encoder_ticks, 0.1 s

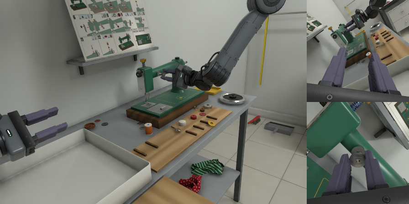R joints -30 17 -37 74 55 39 154, 271 -230 198, 100 1 0, 1 -50 87, 25. L joints 2 51 -85 50 62 93 -156, 153 328 225, 1 -100 0, -72 -1 -69, 38. Torso joints 690. Base. Camera -373 507 449, 66 -66 -36, -73 -68 -7
1706,2242,1622,2889,2670,2492,3801,25,2070,2630,1087,2611,2750,3109,275,38,690,0,0,2048

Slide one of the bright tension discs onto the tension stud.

1692,2311,1594,2970,2626,2404,3771,20,2070,2630,1086,2611,2750,3109,275,38,690,0,0,2048
